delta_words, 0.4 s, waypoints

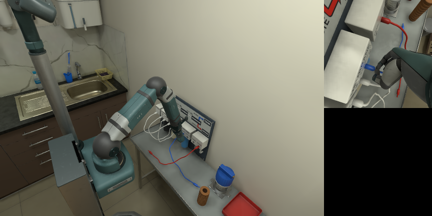R 150 956 955, -2 68 73, 33 69 -64, 0, tips 18 38 107, 19 53 108, 7 44 63. Base. Camera 1933, 1 59 81, 100 -3 0

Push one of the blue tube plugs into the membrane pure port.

R right 12 away 12 tipaway 0t504525481i506476480m500500500 B500500500
